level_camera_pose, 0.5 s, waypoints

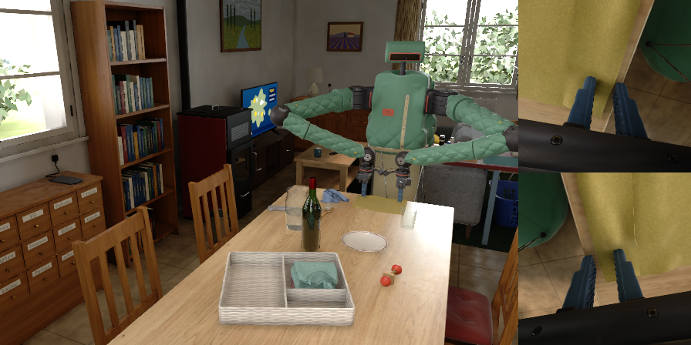R 562 796 2180, -1 100 -3, -38 -3 -92, 22. L 732 797 2105, -1 100 -2, 38 3 93, 22. Base. Camera 811, 0 30 95, 100 0 0
R640699795499600497462497408022 L683699776499600498538503593022 B500500500

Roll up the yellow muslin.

R640700794499600497462497408014 L683700775499600498538503593015
